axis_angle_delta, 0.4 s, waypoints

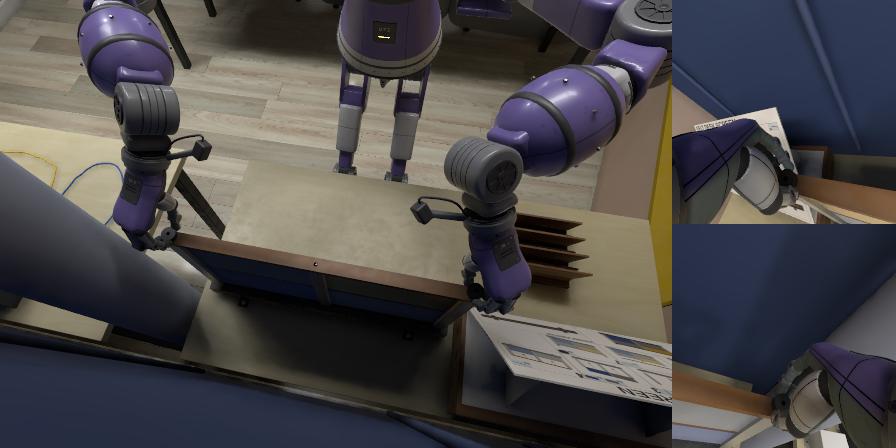R 607 -295 1070, 0 0 -100, 95 -32 0, 16, tips 15 32 123, 23 63 124, 6 64 125, -10 40 63. L 611 227 1069, 0 1 -100, -78 -63 0, 17, tips 16 -30 124, 24 -63 125, 6 -61 125, -10 -41 61. Base. Camera 799 63 1657, -40 -12 -91, -20 98 -4

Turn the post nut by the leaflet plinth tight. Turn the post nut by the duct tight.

right position: 0.1 0.1 0.0; rotation: 0.00 0.00 -1.00 40.2; gripper: 0.2; thumb: 0.2 2.0 -0.7; index: -0.1 -0.8 -0.2; middle: -0.1 -1.2 -0.5; ring: 0.0 0.1 -0.5
left position: -0.1 0.2 0.0; rotation: 0.00 0.00 -1.00 43.5; gripper: 0.2; thumb: -0.1 -1.2 -0.4; index: -0.2 0.7 -0.2; middle: 0.0 0.5 -0.2; ring: 0.0 -0.1 -0.5
base: 0.0 0.0 0.0
